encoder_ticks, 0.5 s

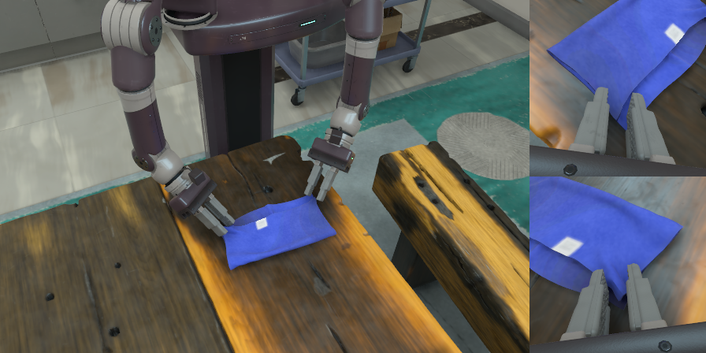R joints 39 53 62 66 105 49 -1, 417 -270 25, 60 45 -66, 60 -80 0, 22. L joints -18 48 73 57 139 47 2, 423 -41 28, 41 -63 -66, -84 -54 -1, 22. Torso joints 784. Camera 1054 -474 865, -63 30 -72, 43 90 0
2494,2649,2759,2794,3241,2606,2035,22,1843,2588,2880,2691,3635,2580,2071,22,784

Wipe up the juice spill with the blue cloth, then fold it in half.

2577,2589,2774,2855,3172,2607,2014,60,1871,2463,3004,2726,3628,2611,2038,60,785
